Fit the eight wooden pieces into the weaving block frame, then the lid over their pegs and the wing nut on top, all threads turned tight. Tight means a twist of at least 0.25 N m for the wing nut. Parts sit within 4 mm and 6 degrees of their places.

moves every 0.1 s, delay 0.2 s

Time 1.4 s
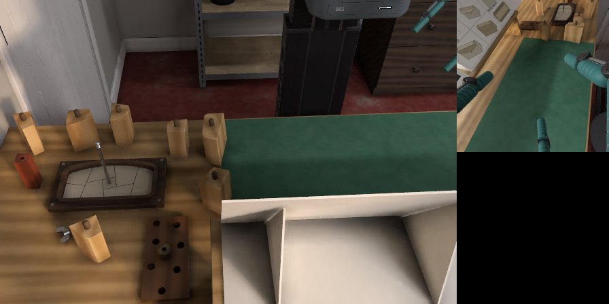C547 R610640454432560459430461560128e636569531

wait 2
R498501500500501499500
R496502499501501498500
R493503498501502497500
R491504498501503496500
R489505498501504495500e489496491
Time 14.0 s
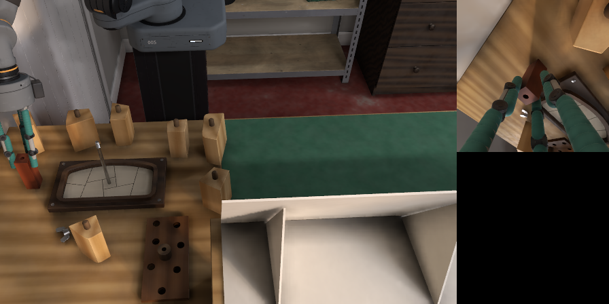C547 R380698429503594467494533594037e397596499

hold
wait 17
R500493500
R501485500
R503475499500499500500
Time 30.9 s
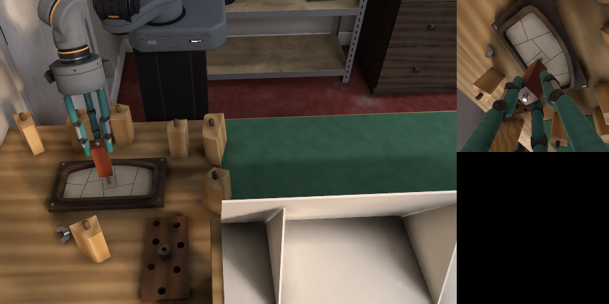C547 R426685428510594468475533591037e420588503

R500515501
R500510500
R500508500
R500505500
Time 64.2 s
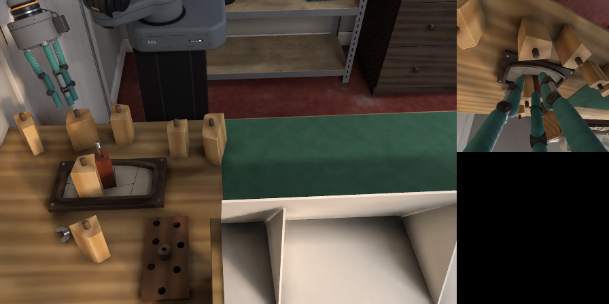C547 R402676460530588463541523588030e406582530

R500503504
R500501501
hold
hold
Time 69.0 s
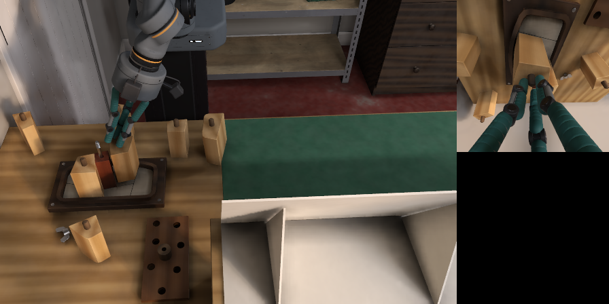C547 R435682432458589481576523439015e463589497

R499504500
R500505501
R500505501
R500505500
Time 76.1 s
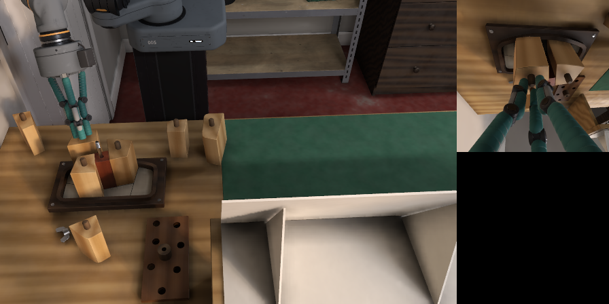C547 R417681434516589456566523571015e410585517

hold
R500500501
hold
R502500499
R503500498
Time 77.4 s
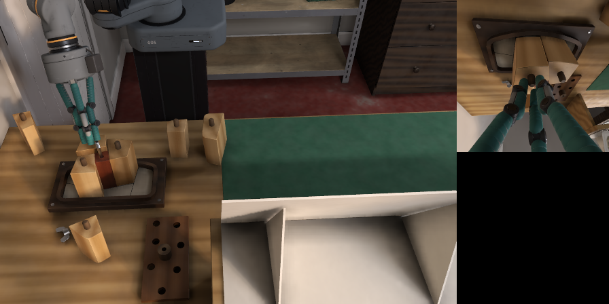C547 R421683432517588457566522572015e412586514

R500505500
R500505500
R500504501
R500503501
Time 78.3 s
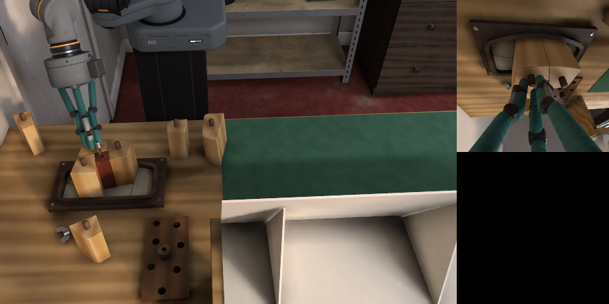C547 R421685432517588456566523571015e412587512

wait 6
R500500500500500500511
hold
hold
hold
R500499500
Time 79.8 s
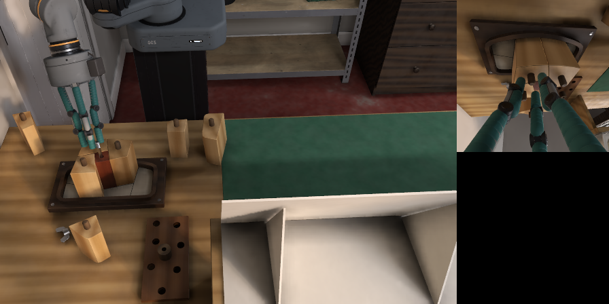C547 R421684432517588456566523571027e412587513

R501473477498496499500
R503479464498494499500
R502489454497493499500
R503497449496492499500
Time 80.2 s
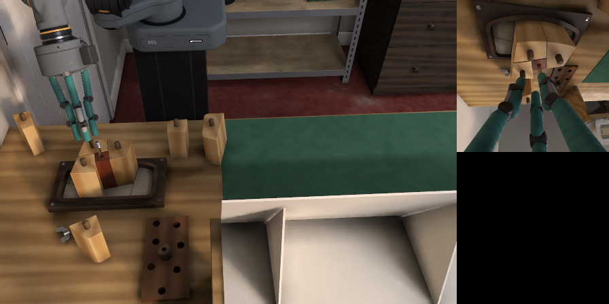C547 R422673425520587455563523574027e412586514

R503500448496493498500
R504500449496493498503
R504503449496493498500
R503507451495493498500
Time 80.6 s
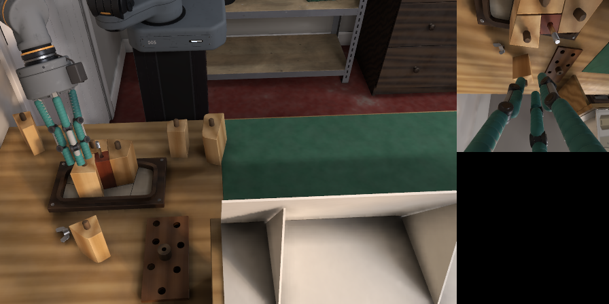C547 R424671404527585455555524580027e411594497

R503513460496495499500
R503517470497497499500
R503517482497498500500
R502513491
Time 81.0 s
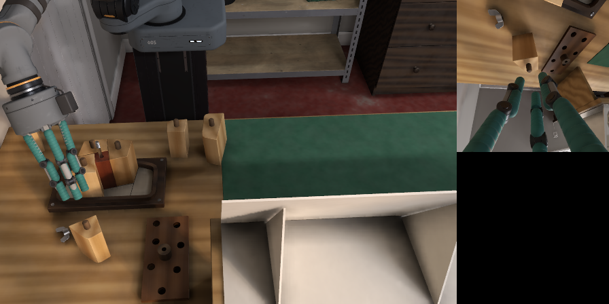C547 R426675386533583455548526584030e411608479

R501506497
R500502499
hold
hold
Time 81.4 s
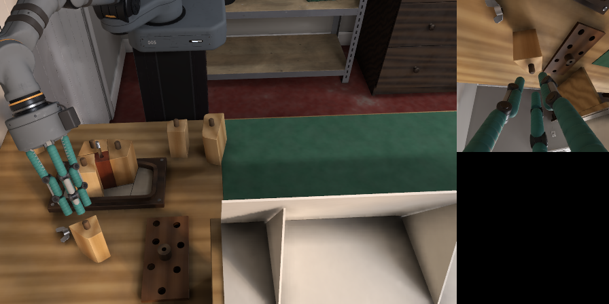C547 R427680382534582454547528584030e411613474

R502505498
R504510496
R506516493
R506517492
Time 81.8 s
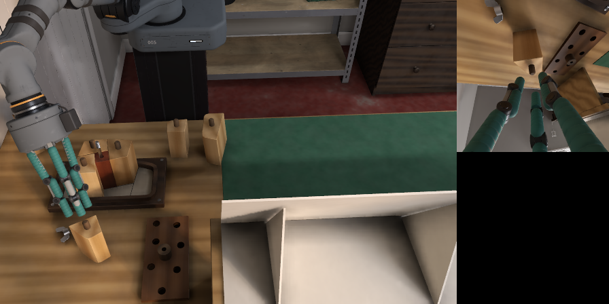C547 R427681382534582453547528584030e411613474

R505515493
R503511496500500500470
R501506498
R500503499
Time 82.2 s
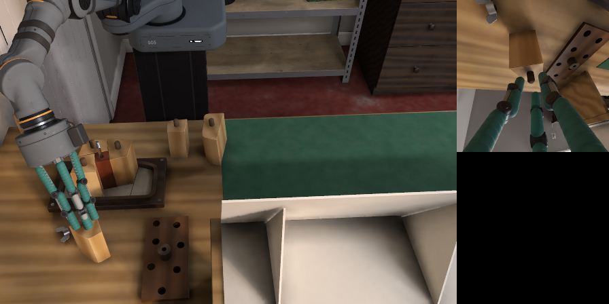C547 R430688379534582454547528584029e412617471

hold
hold
R500500500
hold
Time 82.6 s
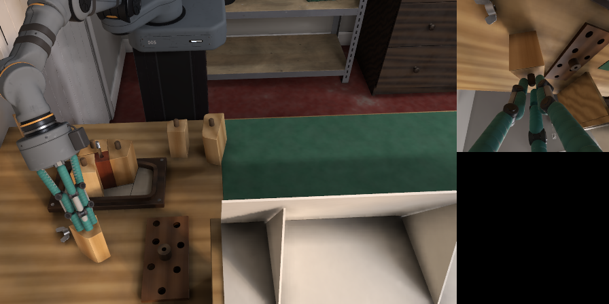C547 R430689379534582454547528584016e413618470

R500499500
R500494500500501500500
R499486501500503500500
R497475506500509500500
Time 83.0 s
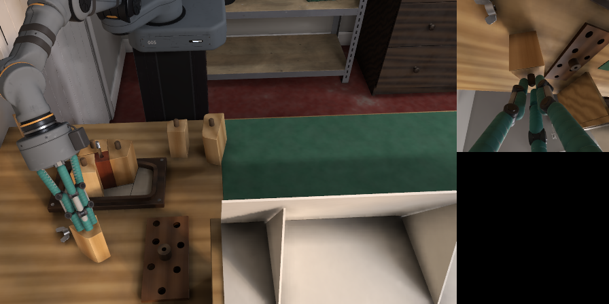C547 R430689379534582454547528584015e413618470

R494467511500516500500
R491462516500522500500
R489461518500526499500
R489463519500528499500
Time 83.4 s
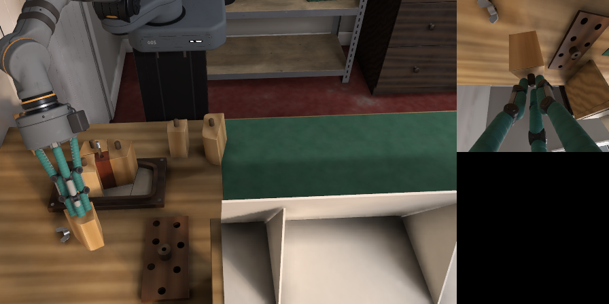C547 R428678382525582448561528574015e415609476

R489466520501528500500
R487470523501528500500
R486474526501529500500
R484480529501529500500
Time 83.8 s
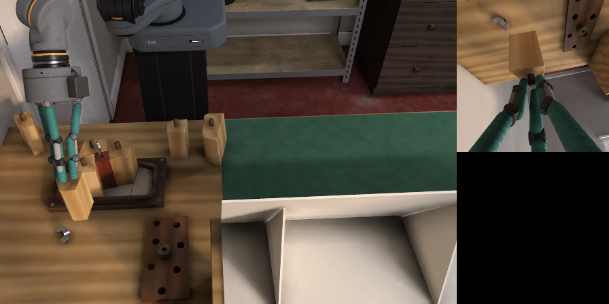C547 R422662390503581442586528543015e422594490

R483486532501529501500
R481491535501529501500
R480495538500529500500
R478498539500529500500
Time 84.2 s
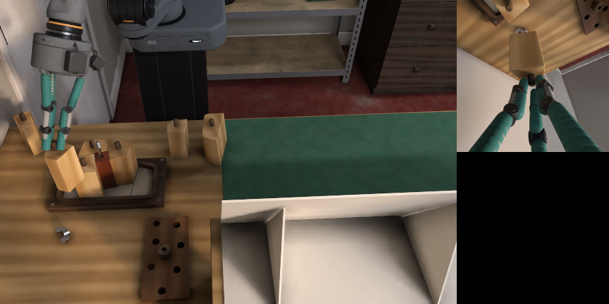C547 R415655403479581446596528504015e431587500

R478501540501529500500
R481505537502529500500
R484511532501529501500
R488520524501529501500
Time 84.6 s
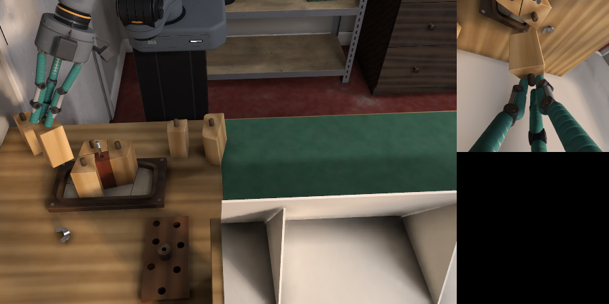C547 R406654419459582459589527464015e438584507

R491528517501529500500
R495535510501529500500
R498540505500528501500
R504538502500523501500
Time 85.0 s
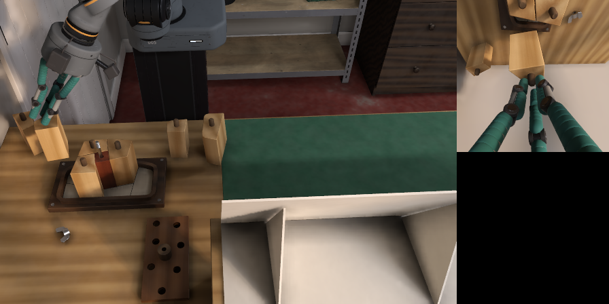C547 R401663429446582480567527431015e442585501

R509533501500517500500
R512522500499509500500
R511512500
R508505500500500499500
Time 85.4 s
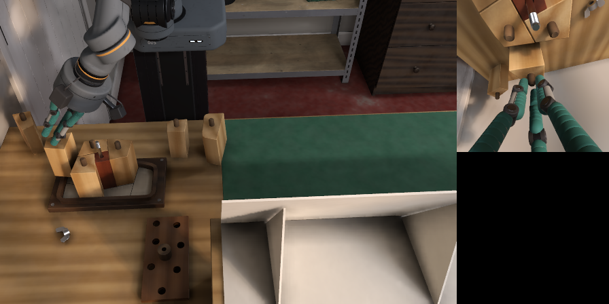C547 R403679429442581499542528414015e446594485

hold
hold
hold
hold
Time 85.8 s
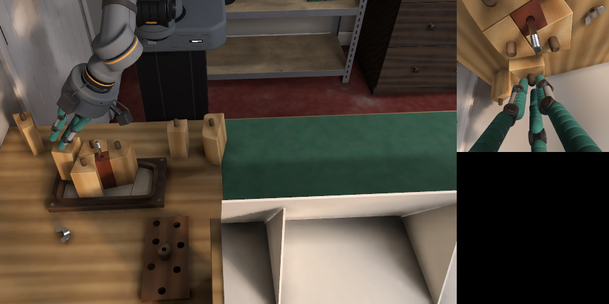C547 R405681429442582499541528413015e447595483

R502500500501501500500
R503501500502501500500
R504503500502501499500
R503504500
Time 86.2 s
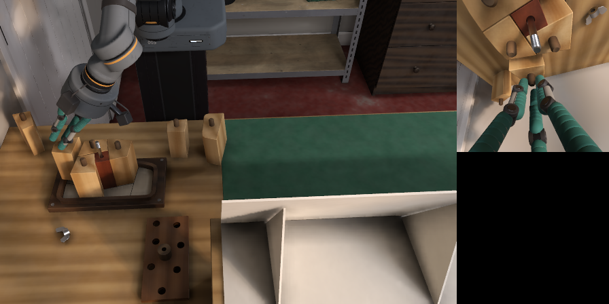C547 R406681429442582500540529413015e447595482

R501504500500501500500
R500505500
R500505500
R500505501
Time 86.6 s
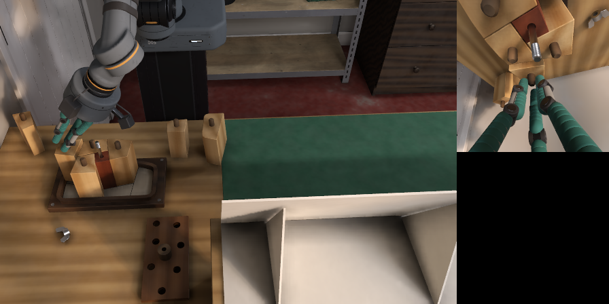C547 R406683429443582502539530413015e448597481

R500505500
R500504500
R500500500
hold
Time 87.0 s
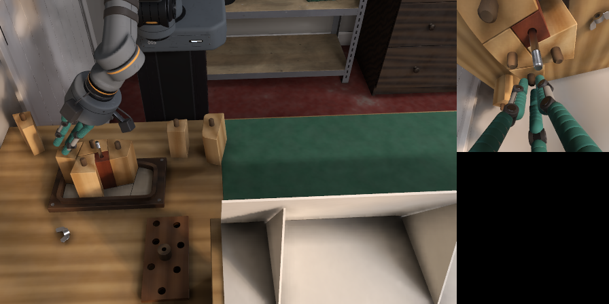C547 R406685429442582502539530413015e448598480

hold
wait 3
R500500500500500500511
hold
hold
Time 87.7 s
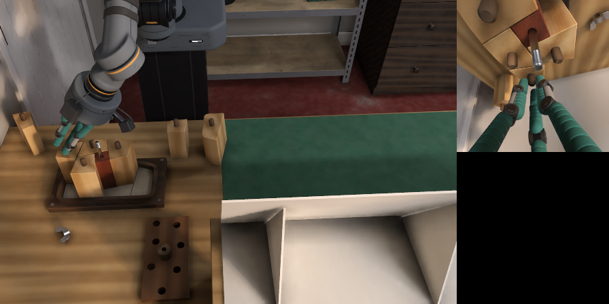C547 R406685429443582502539530413015e448597480

hold
hold
R501496500
R503490500
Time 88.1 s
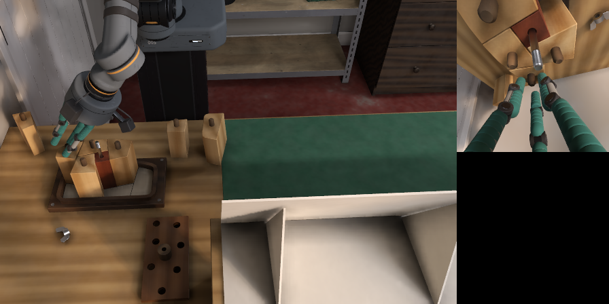C547 R406685429443582502539530413027e448597480

R509484503500498499500
R518481506500496499500
R531483511500493499500
R543489516500489498500
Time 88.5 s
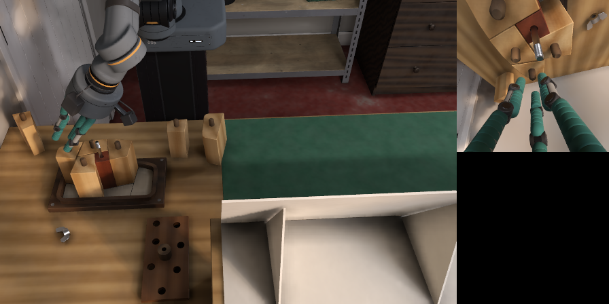C547 R409680430443582501541529414027e448596482

R549494520500487498500
R551497522501487497500
R552498521501488497500
R552500521501488497500
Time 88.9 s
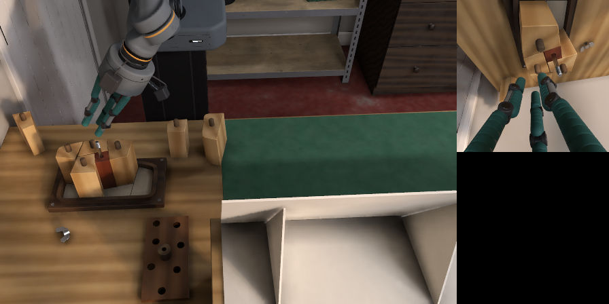C547 R427676438446584491556527422027e456589495

R552500522501487497500
R552499522501487497500
R551499521502487497500
R548499520502488497500
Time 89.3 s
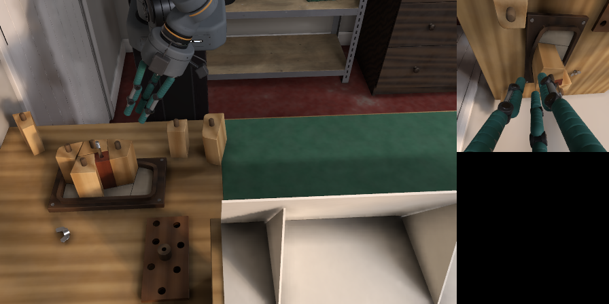C547 R449675448452586481571525434027e463584508

R539500515502490497500
R526503511502494498500
R513509505501497499500
R503513500
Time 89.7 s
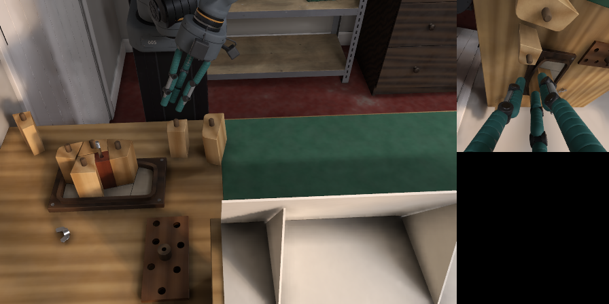C547 R467675456459588475582524448027e468583517

R499510498
R498504499
R499501500500500499500
hold
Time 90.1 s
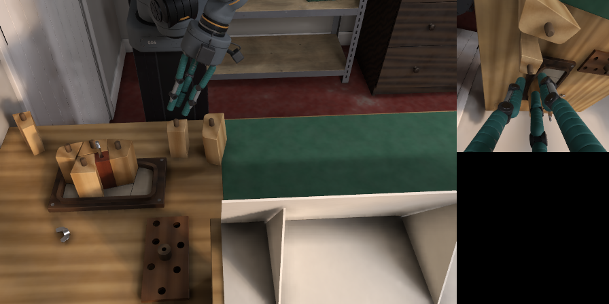C547 R469679457459588475583524449027e470583516

R500500500
R498503499
R496509499
R494515498
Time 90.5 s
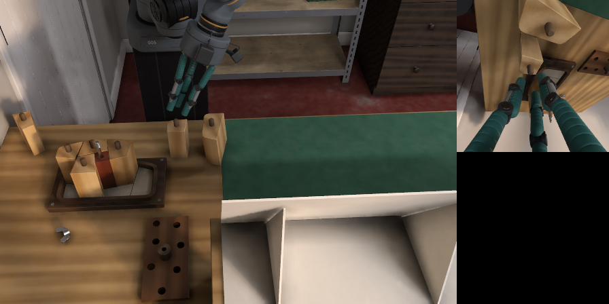C547 R469679457460588475583523449027e470583516

R493518497
R494517497
R495514498500499500473
R497509499
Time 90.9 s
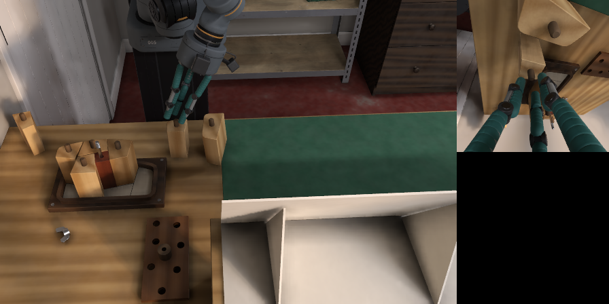C547 R466686456460588475583523449027e470584513

R499504500
hold
hold
hold
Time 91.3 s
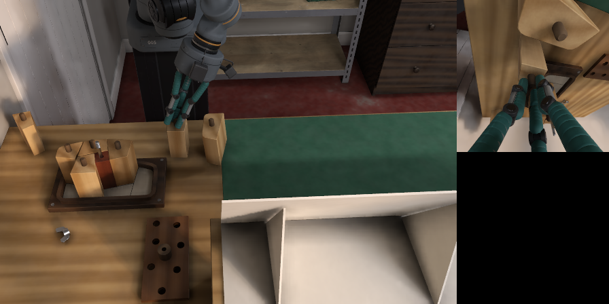C547 R465689455460588475583523450016e471585510

hold
R500493499
R498485499500499500500
R492474495500495500500
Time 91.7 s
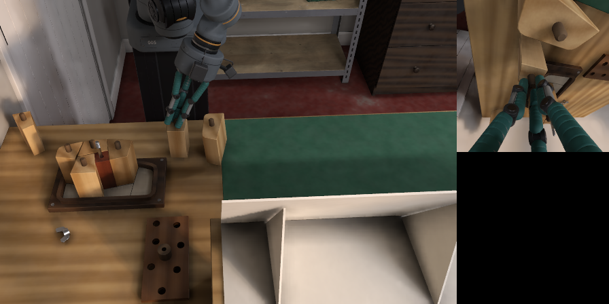C547 R465689455460588475583523450015e471585510

R485464491500490500500
R480457487500486500500
R476455485500484500500
R474455484500483501500
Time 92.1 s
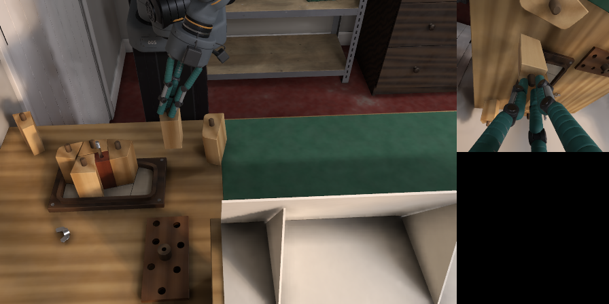C547 R461677452464588471588523459015e464582517

R473457483500482501500
R472462481500482501500
R469467480500482501500
R465475478499482501500
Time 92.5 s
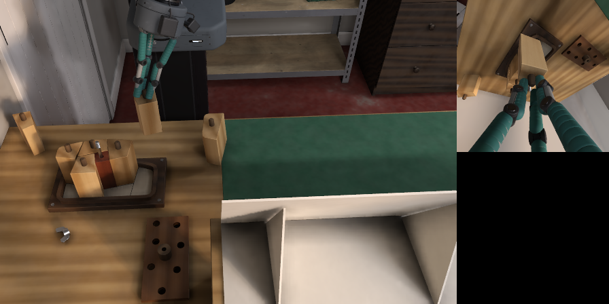C547 R450658445472589463596523483015e452581526

R462481477499482501500
R458488475499482501500
R456493473499482501500
R454498472500482501500
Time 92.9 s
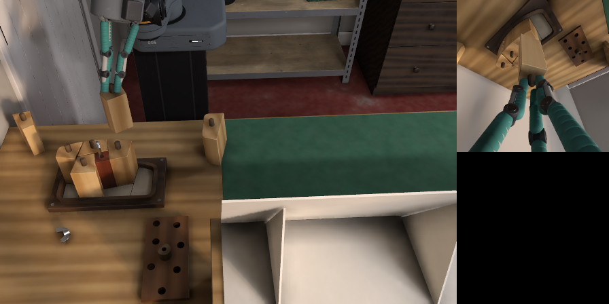C547 R436648435483589457597523509015e441581525

R454500472500482500500
R454501473499482500500
R456503474498481501500
R462510478499482501500
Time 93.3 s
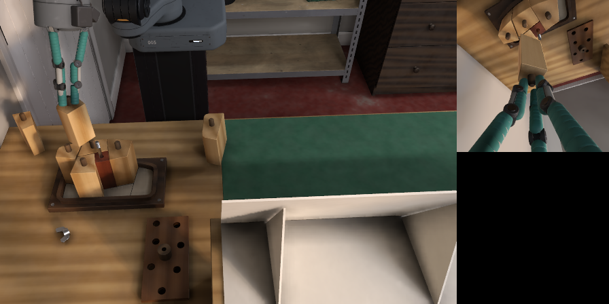C547 R417647422495589455591523534015e428582516

R470519482499482501500
R480530487499482501500
R488539492499482500500
R496547497500483500500
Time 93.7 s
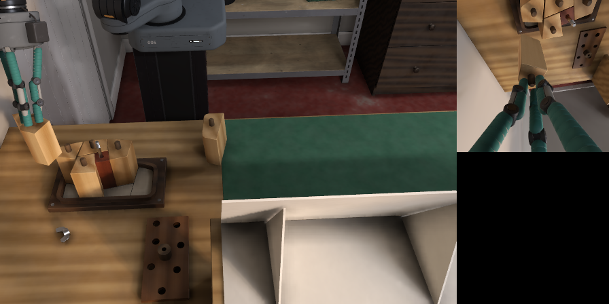C547 R402652413507588454578524558015e414588504

R501551501500483501500
R506546504500486501500
R510536508500491500500
R512523510501495500500
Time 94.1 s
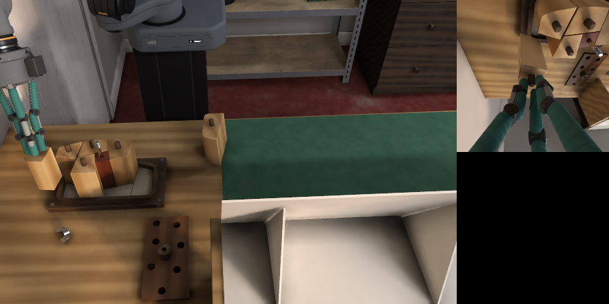C547 R400672411518588457561525575015e405593499

R511513509
R507506505
R503502502
hold
